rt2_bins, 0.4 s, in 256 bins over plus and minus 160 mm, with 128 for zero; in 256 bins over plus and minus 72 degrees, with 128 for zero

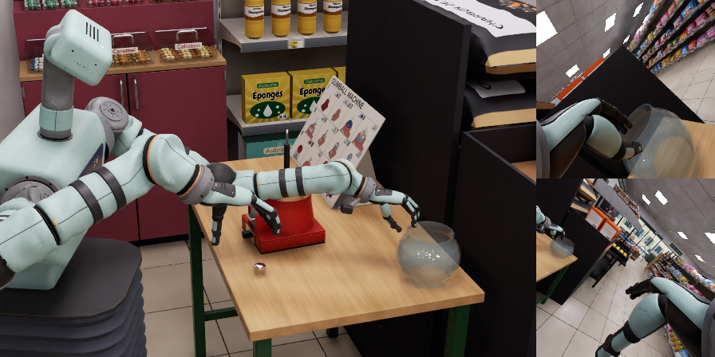R 469 -308 411, 19 13 -97, 96 16 21, 81, tips 13 -10 103, 18 89 104, 3 90 105. L 796 246 142, 45 -2 -89, -89 4 -45, 24, tips 13 -21 105, 18 -57 106, 4 -57 106. Base. Camera 591 -1439 1037, -7 90 -42, 100 7 0

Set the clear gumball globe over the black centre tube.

0 128 128 128 128 128 128 0 128 128 128 128 128 128 128 128 128 128 128 110 128 128 128 178 128 128 128 128 128 128 128 128 128 128 128 128
